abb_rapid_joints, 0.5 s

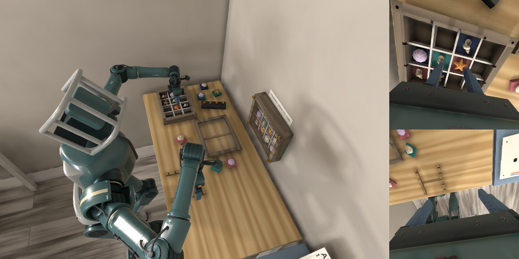R joints 131 53 -102 116 -59 98 -118, 358 -213 321, 0 0 -100, 0 -100 0, 110. L joints 68 74 -73 86 -96 85 12, 446 486 81, 1 0 -100, 3 -100 0, 49. Torso joints 353. Base. Camera 242 -619 1180, 17 60 -78, 96 -28 0
T_ROB_R: MoveAbsJ [130.8,53.4,-102.3,115.9,-59.4,98.4,-117.9], vmax, fine, tool0;
T_ROB_R: g_MoveTo 110.0;
T_ROB_L: MoveAbsJ [68.0,74.3,-73.0,85.8,-95.7,85.0,12.4], vmax, fine, tool0;
T_ROB_L: g_MoveTo 49.1;
Set_torso [352.7];
Set_base [0.0,0.0,0.0];

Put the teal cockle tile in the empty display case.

T_ROB_L: MoveAbsJ [70.0,62.5,-73.2,94.7,-99.2,89.2,21.3], vmax, fine, tool0;
T_ROB_L: g_MoveTo 52.3;
Set_base [0.0,0.1,0.0];
